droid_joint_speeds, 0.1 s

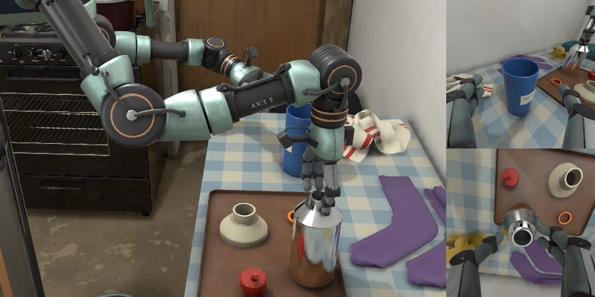R joints 22 31 82 29 -105 -87, 513 -441 199, 0 0 -100, 12 99 0, 56, tips 0 -37 146, 12 36 147, -12 36 147. L joints 13 -4 69 70 -55 2, 605 12 176, 51 -81 -29, -84 -54 0, 124, tips 0 72 145, 12 -70 147, -12 -70 147. Torso joints 892. Base. Camera 135 -1144 741, 23 83 -50, 96 -27 0

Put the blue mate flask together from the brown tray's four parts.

[0.00, -0.01, -0.02, -0.02, 0.02, -0.01, 0.61, 0.000, 0.000, 0.000, 0.000, 0.000, 0.000, 0.000, 0.000, 0.000, 0.00, 0.00, 0.00, 0.00, 0.00, 0.00, 0.02, 0.000, 0.000, 0.000, 0.000, 0.000, 0.000, 0.000, 0.000, 0.000, 0.000, 0.000, 0.000, 0.00]
